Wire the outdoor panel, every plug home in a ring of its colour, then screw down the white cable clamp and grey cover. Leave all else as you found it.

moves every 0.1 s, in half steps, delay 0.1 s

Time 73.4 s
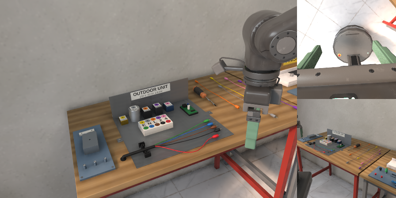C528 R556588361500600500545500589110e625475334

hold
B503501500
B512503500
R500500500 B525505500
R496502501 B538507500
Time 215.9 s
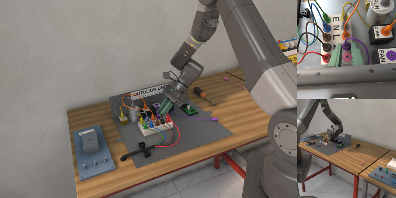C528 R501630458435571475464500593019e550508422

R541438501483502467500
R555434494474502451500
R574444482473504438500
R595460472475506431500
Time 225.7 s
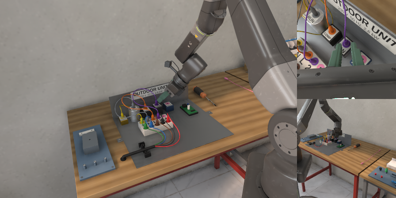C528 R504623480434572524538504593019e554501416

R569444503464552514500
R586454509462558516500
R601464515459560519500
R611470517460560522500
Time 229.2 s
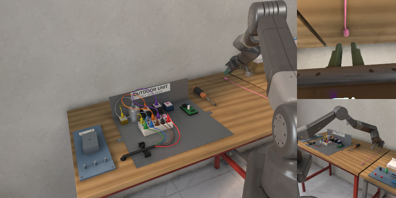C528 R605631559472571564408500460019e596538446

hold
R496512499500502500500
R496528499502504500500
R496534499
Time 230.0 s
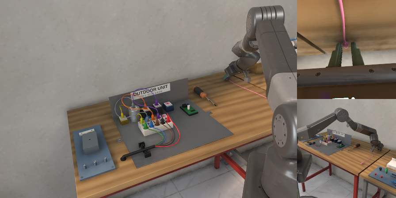C528 R604639559473570565408500462019e596542448

hold
hold
R498498498500500498481
hold
R498498498500500500500
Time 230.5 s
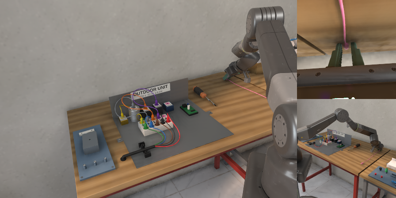C528 R604639559473570566408500462019e596542448

R500498498
hold
hold
hold
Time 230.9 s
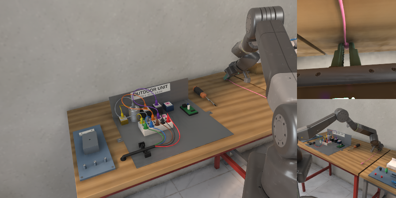C528 R604639559473571566408500462011e596542448

hold
R500488498
R499474494500498498500
R501452480501492494500
R503436460502482490500
R507422432506468483500
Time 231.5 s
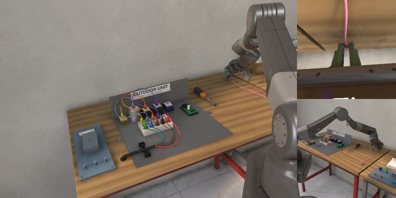C528 R604636558473571565408501461011e596538446

R508420410508458475500
R509416395509452471500
R506418391509448471500
R507418389511446472500
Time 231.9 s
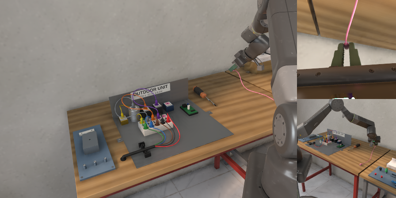C528 R605618540467572561425519437011e598518434

R506418391510444474500
R506416391512444474500
R504416390514446474500
R501420389516446477500
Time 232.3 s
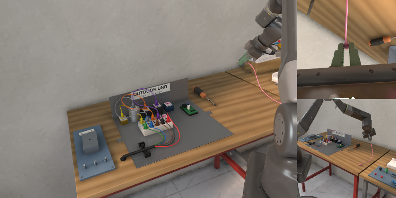C528 R607600517459575553461538416011e599500417

R496426390516444477500
R485442386516444477500
R469460382517444479500
R458478380517444481500
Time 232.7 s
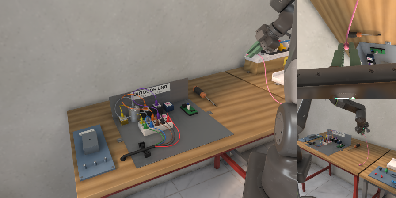C528 R606585494453576544503552415011e597487398

R450488378519444482500
R444494377518442484500
R437494379520442484500
R425498395522444486500
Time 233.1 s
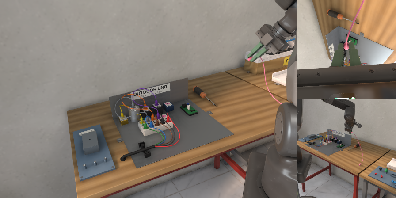C528 R596582468447578535543560432011e591479381

R410500410522444486500
R393504429521442488500
R382506442523442491500
R377506447524444493500
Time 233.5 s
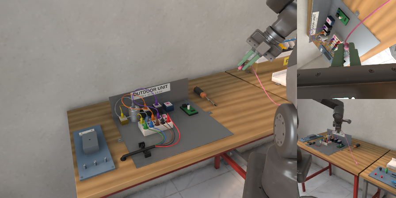C528 R578582448443578525571562467011e584475367

R375506447524444493500
R375506447526444494500
R375506447526444496500
R375506445525444498500
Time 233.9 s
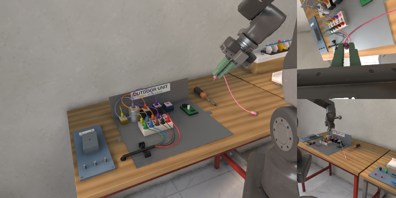C528 R551583438439578514579560510011e580474360

R377508445527444500500
R380510450526444502500
R388514462526446502500
R409526494528446504500
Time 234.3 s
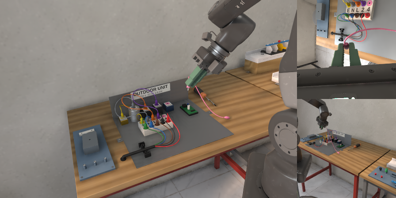C528 R526585426437577504567552552011e576474358

R434540528528446504500
R459556564527446506500
R475566584527446508500
R483568593529446509500
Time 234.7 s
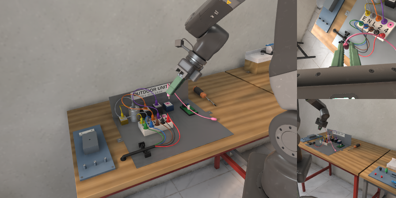C528 R511593431435576493538540583011e567478376

R484568591529448509500
R485568585530448511500
R489570577530448513500
R493568558528452513500
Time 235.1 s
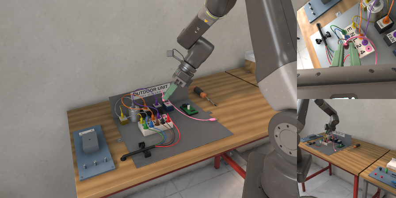C528 R507608450435574482499522597011e558491403

R496564534524458512500
R497552514518470510500
R500542502511482507500
R503528497505492503500
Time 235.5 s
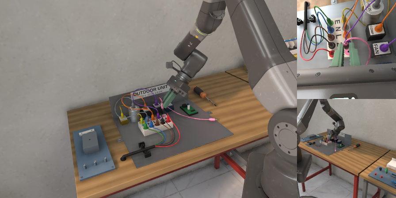C528 R506622460435572474468504595011e554504419

R503518497
hold
hold
hold
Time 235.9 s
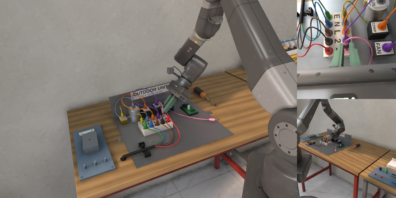C528 R506627459435571474464502593011e553507422

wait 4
R502500498
R502506498
R502510498
R500510498
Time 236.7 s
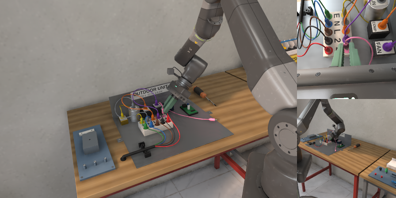C528 R506628459435571474464502593011e553507423

R500508498
R500508498
R500510498
R498512498
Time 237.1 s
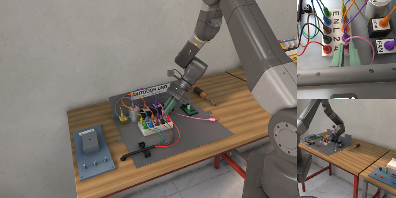C528 R506630460435571474464502593011e552509424

R498514498
R498516498
R498518498
R498516498
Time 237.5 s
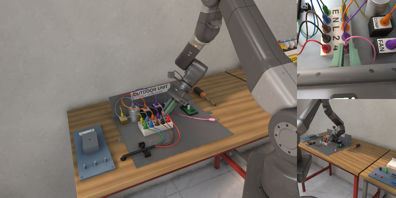C528 R506631459434570474464502593011e552510425

R498516498501500496500
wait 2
R500508498
R502500498501500496510
R502498498501500496508
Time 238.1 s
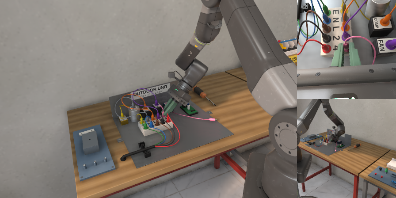C528 R506631459434570473464502593011e552511425

hold
hold
hold
hold
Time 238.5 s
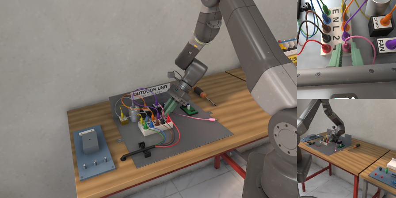C528 R506631460435571473464502593019e552510425

hold
R506492499
R514484503500500498500
R521468507495500493500
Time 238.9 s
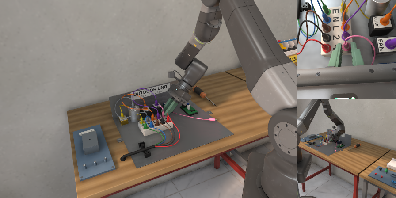C528 R507631460435571474464502593019e553510424

R527454506489500485500
R536442502480500469500
R545438492474502451500
R559442476473504437500
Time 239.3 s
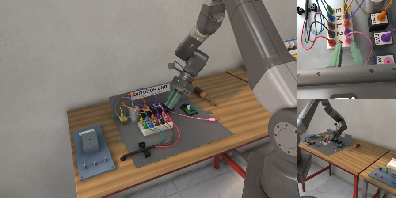C528 R513622461444576468465514593019e554505420

R576454462475506429500
R591474459480508426500
R602492466489510424509
R607508479499510422500
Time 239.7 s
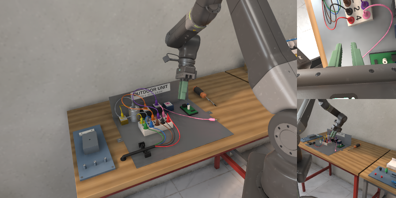C528 R525613456478587456481541589019e552499413

R609518492508508422526
R599530498517508424500
R582538498525506426500
R554546498534504432500
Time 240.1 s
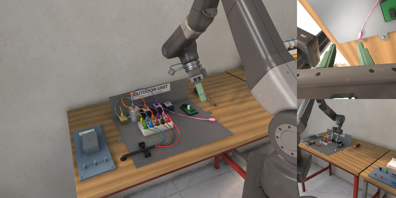C528 R550616453529586458516539591045e547501413

R527550498536502441500
R511540496531500456500
R505528497523498472500
R503514497513498487500
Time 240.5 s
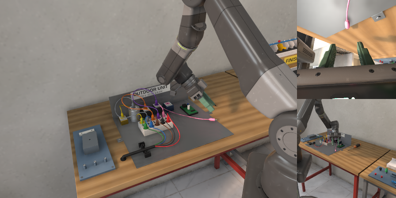C528 R557626453564573475529507596045e536509415

R500504498
hold
hold
R501512496500500500474
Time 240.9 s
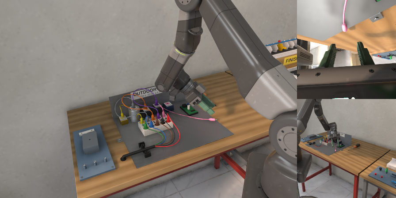C528 R558627453568570480528500596045e534510416

R501524496
R500530498
R500526498500500502500
R500518498
